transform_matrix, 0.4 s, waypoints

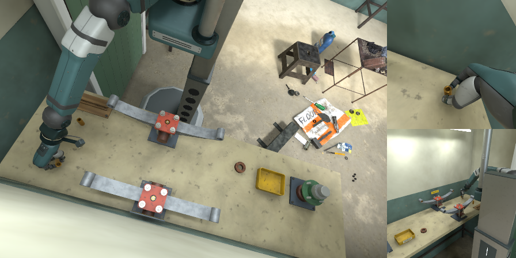R 321 680 42, -4 3 -100, 44 90 1, 6, tips 15 31 124, 15 61 126, 7 44 63. Base. Camera -61 741 866, -9 -41 -91, -95 -24 21
matrix: -0.894 0.445 -0.044 0.321 0.444 0.896 0.032 0.680 0.053 0.009 -0.999 0.042; gripper: 0.006; thumb: 0.015 0.031 0.124; index: 0.015 0.061 0.126; middle: 0.007 0.044 0.063
base: 0.000 0.000 0.000

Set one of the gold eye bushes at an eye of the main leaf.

matrix: -0.693 0.694 -0.197 0.323 0.664 0.720 0.201 0.679 0.281 0.008 -0.960 0.044; gripper: 0.000; thumb: 0.016 0.041 0.122; index: 0.017 0.051 0.122
base: 0.000 0.000 -0.001
